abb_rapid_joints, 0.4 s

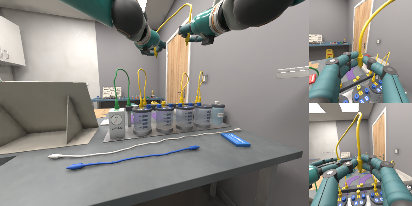R joints 123 52 -107 111 -10 -61 -140, 619 -3 425, 90 39 22, 40 -92 -3, 7, tips 0 -14 144, 12 8 146, -12 11 145. L joints 124 59 -109 106 12 -62 -152, 677 136 404, 100 -4 2, -4 -100 4, 7, tips 0 12 145, 12 -11 146, -12 -12 147. Torso joints 477. Base. Camera 199 22 240, 96 24 -14, 24 -97 0
T_ROB_R: MoveAbsJ [122.6,52.3,-106.6,110.6,-10.2,-61.1,-140.1], vmax, fine, tool0;
T_ROB_R: g_MoveTo 7.0;
T_ROB_R: Set_thumb [0.0,-14.2,144.2];
T_ROB_R: Set_index [11.5,8.4,146.5];
T_ROB_R: Set_middle [-11.5,11.3,145.1];
T_ROB_L: MoveAbsJ [123.7,58.9,-108.6,105.7,11.5,-61.8,-152.4], vmax, fine, tool0;
T_ROB_L: g_MoveTo 6.7;
T_ROB_L: Set_thumb [0.0,12.2,144.5];
T_ROB_L: Set_index [11.5,-11.4,146.3];
T_ROB_L: Set_middle [-11.5,-11.9,146.5];
Set_torso [477.1];
Set_base [0.0,0.0,0.0];

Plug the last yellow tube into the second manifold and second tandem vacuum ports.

T_ROB_R: MoveAbsJ [122.7,52.2,-106.6,110.6,-10.1,-61.2,-140.2], vmax, fine, tool0;
T_ROB_R: g_MoveTo 0.0;
T_ROB_R: Set_thumb [0.0,4.1,136.0];
T_ROB_R: Set_index [11.5,-8.0,138.8];
T_ROB_R: Set_middle [-11.5,-0.2,140.3];
T_ROB_L: MoveAbsJ [123.6,59.1,-108.6,105.9,11.4,-61.8,-152.4], vmax, fine, tool0;
T_ROB_L: g_MoveTo 0.0;
T_ROB_L: Set_thumb [0.0,-14.6,128.8];
T_ROB_L: Set_index [11.5,9.6,135.7];
T_ROB_L: Set_middle [-11.5,10.7,135.3];
Set_base [55.5,-50.7,2.6];
